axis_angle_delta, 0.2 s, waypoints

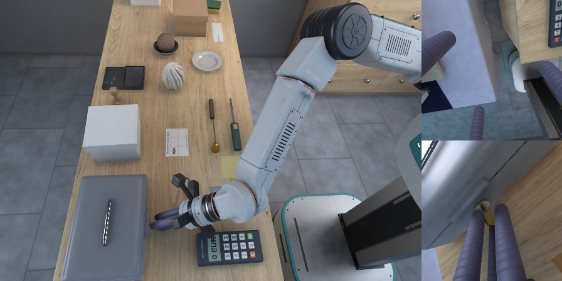R 808 57 896, 78 0 -62, 0 -100 0, 16. L 628 334 1103, 0 0 -100, 0 -100 0, 116. Camera 743 262 1592, -10 -54 -83, -99 7 8

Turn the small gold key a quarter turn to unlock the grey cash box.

right position: 0.1 0.0 -0.1; rotation: 0.91 0.10 -0.40 3.8; gripper: 0.9
left position: 0.0 -0.1 0.0; rotation: 0.86 -0.49 -0.14 0.1
